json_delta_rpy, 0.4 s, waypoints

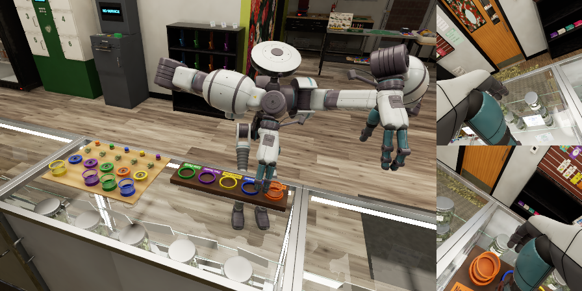R 773 -120 102, -1 -1 -100, 94 -34 0, 78, tips 22 8 154, 30 106 155, 6 107 155. L 831 174 265, 0 0 -100, -100 0 0, 119, tips 21 14 152, 30 -130 154, 6 -130 154. Base. Camera 1462 -301 678, -84 2 -54, 1 100 2

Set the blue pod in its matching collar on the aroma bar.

{"right": {"position": {"x": -10.8, "y": -154.7, "z": -2.7}, "rotation": {"roll": 0.1, "pitch": 0.1, "yaw": 0.0}, "grip": 0.71, "thumb": {"thumb_x": 0.1, "thumb_y": -2.6, "thumb_z": 0.0}, "index": {"index_x": 0.0, "index_y": 2.9, "index_z": -0.1}, "middle": {"middle_x": 0.0, "middle_y": 3.3, "middle_z": 0.0}}, "left": {"position": {"x": 0.4, "y": -1.4, "z": -0.1}, "rotation": {"roll": 0.1, "pitch": 0.0, "yaw": 0.0}}}
